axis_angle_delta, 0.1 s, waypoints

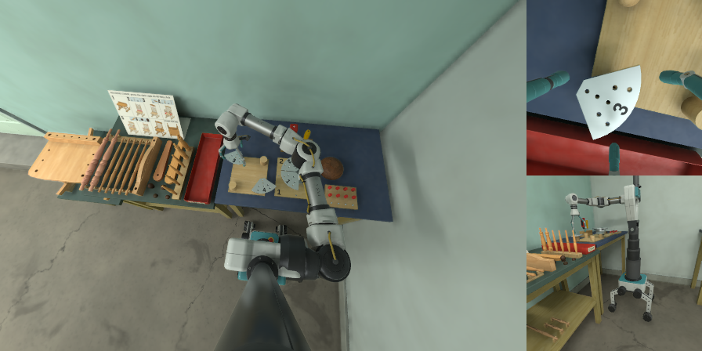R 518 210 939, -1 -1 -100, -96 27 0, 129, tips 0 -71 199, 62 36 199, -61 35 200. Base. Camera 66 5 1850, 36 4 -93, 11 -99 0

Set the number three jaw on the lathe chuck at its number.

position: 0.1 1.0 -0.5; rotation: 0.79 -0.61 0.05 0.6; gripper: 13.0; thumb: 0.0 0.1 0.0; index: 0.0 0.0 0.0; middle: 0.0 0.0 0.0
base: 0.0 0.0 0.0
